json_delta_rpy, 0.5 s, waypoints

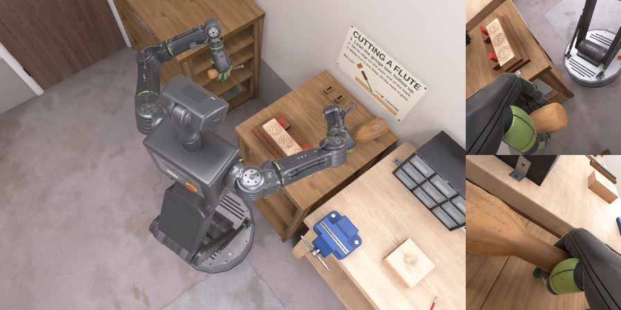R 550 -412 875, 9 -8 -99, -36 -93 4, 0, tips 13 52 119, 20 41 121, 2 47 123, -13 47 122, -28 48 108. L 450 237 1049, 1 30 -95, 33 90 29, 31, tips 2 -21 123, 22 -65 125, 4 -68 125, -12 -69 122, -27 -65 109. Base. Camera -281 -407 2278, 33 26 -91, 58 -82 -2

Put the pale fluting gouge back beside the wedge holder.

{"right": {"position": {"x": 0.0, "y": 0.3, "z": -1.5}, "rotation": {"roll": -0.4, "pitch": 0.1, "yaw": 0.0}, "thumb": {"thumb_x": -0.1, "thumb_y": -12.0, "thumb_z": 2.8}, "index": {"index_x": 1.5, "index_y": 12.2, "index_z": 1.9}, "middle": {"middle_x": -2.2, "middle_y": 11.9, "middle_z": 1.3}, "ring": {"ring_x": 0.0, "ring_y": 10.3, "ring_z": -0.1}, "little": {"little_x": -1.2, "little_y": 12.4, "little_z": 0.9}}, "left": {"position": {"x": -0.5, "y": 0.4, "z": 0.4}, "rotation": {"roll": 0.0, "pitch": -0.1, "yaw": 0.0}, "grip": 0.17, "thumb": {"thumb_x": 9.4, "thumb_y": -38.2, "thumb_z": -12.2}, "index": {"index_x": -0.8, "index_y": 17.2, "index_z": -6.1}, "middle": {"middle_x": 0.0, "middle_y": 14.0, "middle_z": -6.0}, "ring": {"ring_x": 0.2, "ring_y": 5.5, "ring_z": -1.3}, "little": {"little_x": -0.1, "little_y": -0.5, "little_z": 0.0}}}
